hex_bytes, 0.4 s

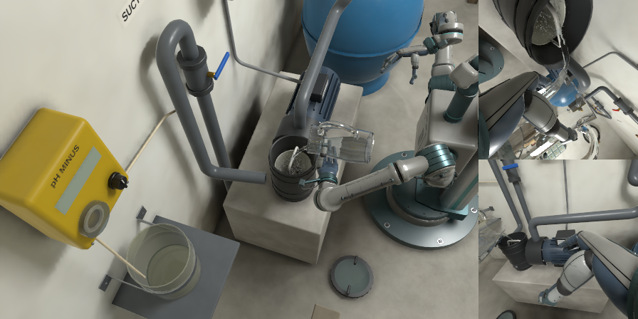R 452 1193 1048, -41 68 -60, -85 -5 52, 93, tips 15 -10 122, 21 103 119, 4 105 123, -13 105 119, -28 101 98. L 150 1195 775, 12 -49 86, 0 -87 -49, 93, tips 15 6 123, 21 -104 119, 4 -101 123, -13 -106 118, -29 -107 95. Camera 1975, -10 85 52, 99 12 0

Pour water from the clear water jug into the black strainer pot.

8008008008008008000008008008008008008008008008008008008008008008008008008008008008002687F480680180080080080C801800800800800800800800
